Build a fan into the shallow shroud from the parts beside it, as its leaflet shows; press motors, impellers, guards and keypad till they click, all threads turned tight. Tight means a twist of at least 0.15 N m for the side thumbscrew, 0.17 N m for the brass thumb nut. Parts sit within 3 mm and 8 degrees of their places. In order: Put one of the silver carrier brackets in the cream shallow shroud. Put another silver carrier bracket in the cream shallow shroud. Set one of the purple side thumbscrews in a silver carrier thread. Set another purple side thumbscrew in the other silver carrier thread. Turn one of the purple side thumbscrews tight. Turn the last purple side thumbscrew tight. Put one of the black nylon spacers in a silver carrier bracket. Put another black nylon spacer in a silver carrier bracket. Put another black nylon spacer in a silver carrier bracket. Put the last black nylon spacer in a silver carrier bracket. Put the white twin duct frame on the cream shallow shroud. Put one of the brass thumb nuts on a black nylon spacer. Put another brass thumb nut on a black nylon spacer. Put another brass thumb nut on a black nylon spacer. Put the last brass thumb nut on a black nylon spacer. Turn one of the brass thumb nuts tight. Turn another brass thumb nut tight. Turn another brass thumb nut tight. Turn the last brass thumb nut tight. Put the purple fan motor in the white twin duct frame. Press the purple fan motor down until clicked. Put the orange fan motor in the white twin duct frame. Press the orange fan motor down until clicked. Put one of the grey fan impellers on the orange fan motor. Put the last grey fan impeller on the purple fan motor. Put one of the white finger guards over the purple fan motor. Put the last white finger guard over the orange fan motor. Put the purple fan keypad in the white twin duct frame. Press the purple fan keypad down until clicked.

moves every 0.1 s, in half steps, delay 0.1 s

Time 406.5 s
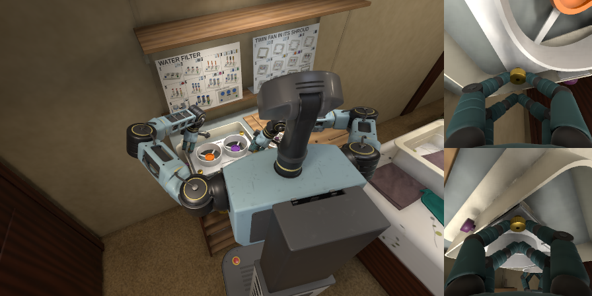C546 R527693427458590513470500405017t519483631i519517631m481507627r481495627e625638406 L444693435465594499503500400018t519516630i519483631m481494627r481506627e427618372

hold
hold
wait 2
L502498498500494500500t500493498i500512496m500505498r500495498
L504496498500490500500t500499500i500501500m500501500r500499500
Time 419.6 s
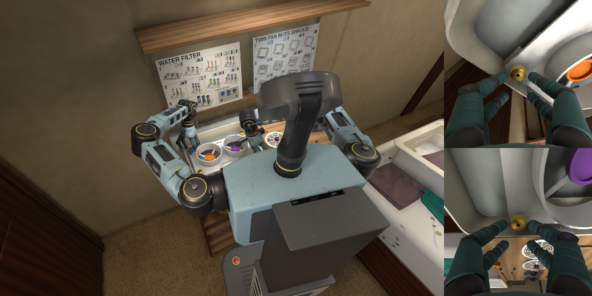C546 R533692427527595513455500589030t519477631i519523631m481522631r481477631e593628417 L446692432489596473593500463030t519523631i519477631m481477631r481523631e429621375

R494500508498378504500 L506502498492478504500
R492498504506398496500 L504506498494482504500
R492498500512420495500 L502508498496486502500
R494502498512448495500 L500508498498490502500
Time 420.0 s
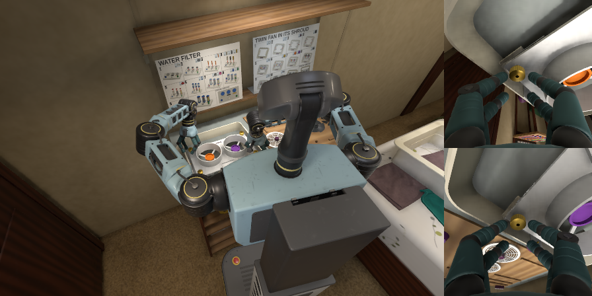C546 R532692429511596526409500541030t519477631i519523631m481522631r481477631e601626416 L447692432491594468597500474030t519523631i519477631m481477631r481523631e432622377

R498508498510470497500 L500506498
R500508498 L502504498500500500500
R502506498502498500500t500507499i500495500m500495500r500505500 L502502498500504500500t500493500i500506500m500506500r500494500
R502502498t500503500i500499500m500499500r500502500 L502500498500502500500t500497499i500503499m500502499r500498499
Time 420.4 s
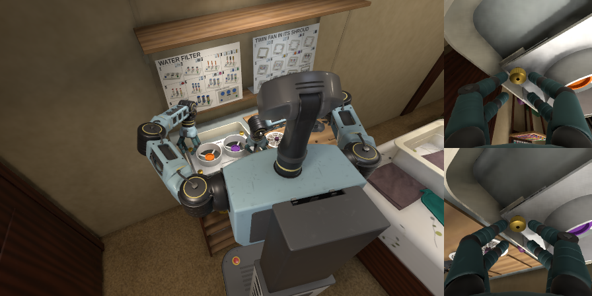C546 R531693429508594533403500523030t519477631i519523631m481522631r481477631e602625416 L447693432492594467597500477029t519523631i519477631m481477631r481523631e432623378

R502500498500500500500t500507498i500491498m500491498r500510498 L502498498500498500500t500493498i500511497m500511497r500490497
R502498498500500500500t500505500i500496500m500496500r500504500 L502498498500500500500t500495500i500505500m500505500r500495500
R500498498500502500500t500502501r500504501 Lt500501501i500499501m500503501r500497501
R500498498500502500500t500499500i500502501m500498501r500503501 Lm500502501r500499501
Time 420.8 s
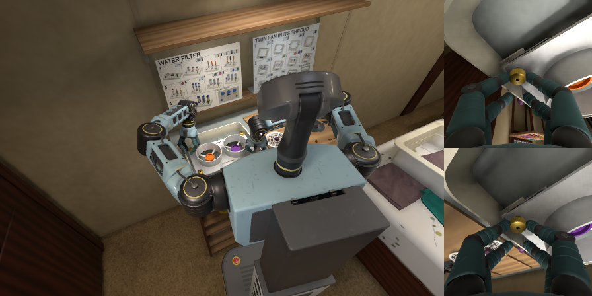C546 R531693429508594533403500523020t519482631i519519631m481516630r481484630e602626416 L447694432492594467597500476020t519517631i519481631m481485630r481515630e433623378

R500500498500498500500m500497501r500504501 L500498498500498500500m500503501r500497501
R502500498500500500500m500496500 L500500498502504500500t500493498i500509497m500506498r500494498
R502500498498504502500t500508498i500490497m500493497r500508497 L500500498506514498500t500487495i500519493m500514494r500486494
R504500498492518502500t500514496i500481493m500485493r500516492 L496500498514544495500t500482492i500526488m500521489r500479489
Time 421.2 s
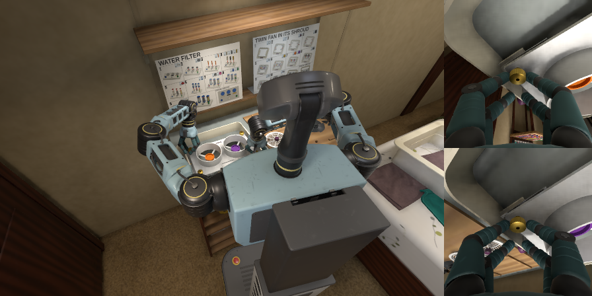C546 R531693429508594533403500524022t519481631i519520631m481513631r481487631e601626416 L447694432491594467597500475019t519517631i519482631m481489630r481512630e433623378

R506500500488534505500t500517493i500475489m500480489r500521488 L492500498518572491500t500484493m500517491r500483491
R508500498486554507500m500485492r500515491 L490498501512592493500t500484494i500526488m500513493
R508500496486572507500t500516493i500475489r500514492 L490498505504596496500r500487493
R508498494494586502500t500516494 L494496506498576502500
